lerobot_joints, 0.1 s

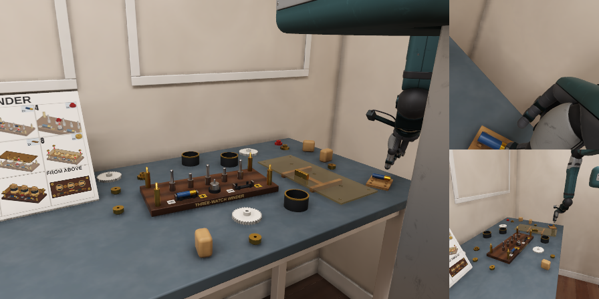R joints 39 79 102 -41 18, 465 -301 65, 18 9 -98, 59 -81 3, 13, tips 15 28 124, 15 68 126, 6 43 74. Torso joints 943. Base. Camera -297 356 385, 93 -20 -31, -21 -98 1
{"j1.pos": 39.4, "j2.pos": 78.7, "j3.pos": 101.9, "j4.pos": -41.1, "j5.pos": 18.0, "grip.pos": 13, "thumb_x.pos": 15.1, "thumb_y.pos": 28.0, "thumb_z.pos": 124.1, "index_x.pos": 15.2, "index_y.pos": 67.8, "index_z.pos": 126.3, "middle_x.pos": 6.5, "middle_y.pos": 43.3, "middle_z.pos": 74.3, "t1.pos": 943.5, "forward.pos": 0.0, "left.pos": 0.0, "turn_left.pos": 0.0}

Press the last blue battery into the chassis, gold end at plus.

{"j1.pos": 37.9, "j2.pos": 81.2, "j3.pos": 98.7, "j4.pos": -39.4, "j5.pos": 13.0, "grip.pos": 14, "thumb_x.pos": 15.1, "thumb_y.pos": 27.9, "thumb_z.pos": 124.8, "index_x.pos": 15.3, "index_y.pos": 67.9, "index_z.pos": 125.7, "middle_x.pos": 6.4, "middle_y.pos": 43.4, "middle_z.pos": 74.5, "t1.pos": 943.4, "forward.pos": 0.0, "left.pos": 0.0, "turn_left.pos": 0.0}
